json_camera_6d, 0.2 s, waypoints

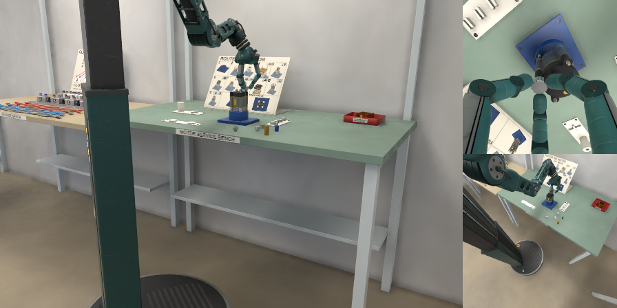R 62 -290 1669, -1 96 26, -100 -3 9, 21, tips 0 -19 152, 16 9 151, -16 9 151. Base. Camera 1166, 0 -96 -26
{"arm": {"position": [0.062, -0.290, 1.669], "rotation": [-0.095, 0.262, -0.960, -0.995, -0.033, 0.090], "gripper": 0.021, "thumb": [0.000, -0.019, 0.152], "index": [0.016, 0.009, 0.151], "middle": [-0.016, 0.009, 0.151]}, "base": [0.000, 0.000, 0.000]}

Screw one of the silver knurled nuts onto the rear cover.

{"arm": {"position": [0.063, -0.288, 1.669], "rotation": [0.439, 0.238, -0.867, -0.899, 0.109, -0.425], "gripper": 0.020, "thumb": [0.000, -0.019, 0.151], "index": [0.016, 0.009, 0.151], "middle": [-0.015, 0.009, 0.152]}, "base": [0.000, 0.000, 0.000]}
